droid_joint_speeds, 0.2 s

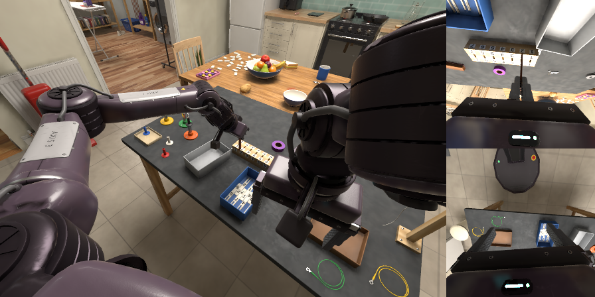R joints 154 12 -110 121 -48 50 -153, 307 18 320, 0 0 -100, 0 100 0, 110. L joints 90 56 -98 91 -47 -15 111, 660 277 147, 59 -10 -80, 16 99 0, 3. Torso joints 719. Camera 126 43 634, 62 36 -70, 50 -87 0

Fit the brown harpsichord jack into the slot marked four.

[0.00, 0.00, 0.01, 0.00, 0.00, 0.01, 0.00, 0.00, 0.11, -0.60, -0.14, -0.23, -0.07, -0.29, 0.27, 1.00, -0.002]
